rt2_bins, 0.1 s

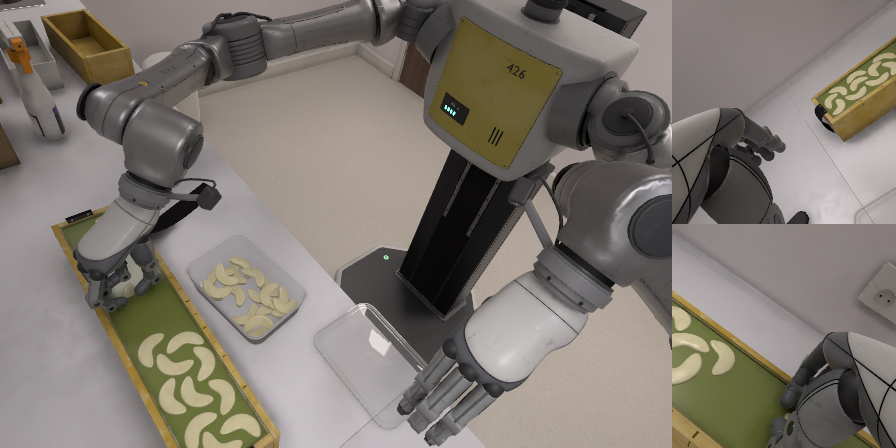R 807 -46 74, 2 13 -99, 99 14 4, 3, tips 17 37 123, 18 66 123, 7 48 70, -11 45 62. L 595 319 208, 0 0 -100, -100 0 0, 104, tips 9 10 133, 25 -112 135, 7 -113 135, -11 -113 131. Camera 856 343 632, -51 -45 -74, -76 63 14

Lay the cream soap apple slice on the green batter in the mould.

0 128 128 128 128 128 128 222 127 125 128 128 131 128 128 128 129 128 128 128 128 128 128 128 128 128 0 128 128 128 128 128 128 128 128 128 128 128 128
